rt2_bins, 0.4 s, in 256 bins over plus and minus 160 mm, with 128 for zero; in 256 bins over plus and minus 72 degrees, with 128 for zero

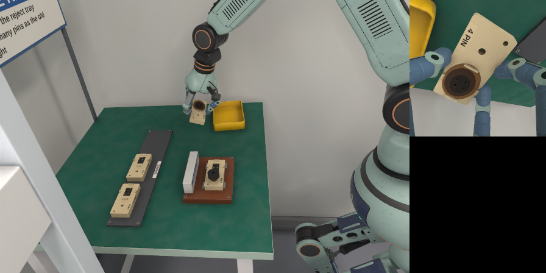R 489 -199 876, 29 -12 -95, 96 9 28, 41, tips 0 -38 147, 16 18 143, -16 18 143. Base. Camera 309 647 1376, 15 -80 -58, -99 -11 -10

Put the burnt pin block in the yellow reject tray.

0 77 96 130 129 141 131 207 128 128 128 128 127 128 128 127 129 128 128 128
